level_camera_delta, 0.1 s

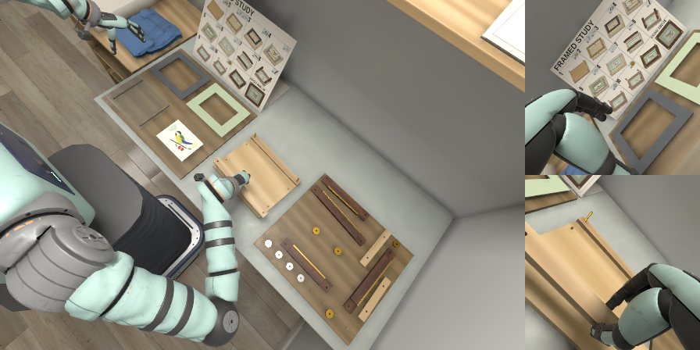R -9 788 256, 0 100 0, 74 0 68, 10, tips 13 23 104, 13 54 105, 6 37 53. L -376 626 664, 1 100 0, -78 0 -63, 81, tips 13 10 103, 18 -89 104, 3 -89 105. Base. Camera 871, 8 93 35, 100 -8 0

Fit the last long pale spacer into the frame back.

R490505508500501501490t501512497i502489497m500500500 L500500500500500500500 B500500500
